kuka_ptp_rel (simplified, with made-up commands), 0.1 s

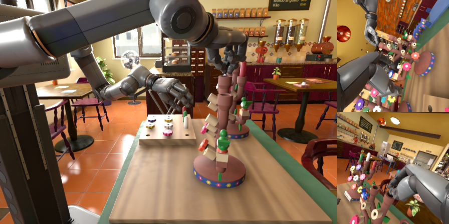R joints 71 18 -34 56 86 -48 -15, 751 97 324, 6 55 -83, 62 63 46, 0, tips 16 42 121, 24 50 124, 6 49 123, -13 41 60. L joints -2 26 -20 120 -9 -38 4, 594 202 178, 67 19 -72, -69 51 -51, 58, tips 16 -9 123, 27 -84 125, 6 -84 124, -13 -40 67. Torso joints 711. Base. Camera 824 -409 369, -41 86 -31, 91 42 -2

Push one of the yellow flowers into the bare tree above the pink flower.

R: PTP_REL {A1 -0.03, A2 0.08, A3 -0.01, A4 0.16, A5 -0.06, A6 -0.03, A7 0.11}
R: SET_thumb({thumb_x -1.0, thumb_y -7.4, thumb_z 3.6})
R: SET_index({index_x 0.5, index_y 4.3, index_z 1.8})
R: SET_middle({middle_x 0.0, middle_y 4.6, middle_z 2.6})
L: PTP_REL {A1 -1.20, A2 3.22, A3 2.56, A4 2.53, A5 5.97, A6 -3.15, A7 0.25}
L: GRIP(58.9)
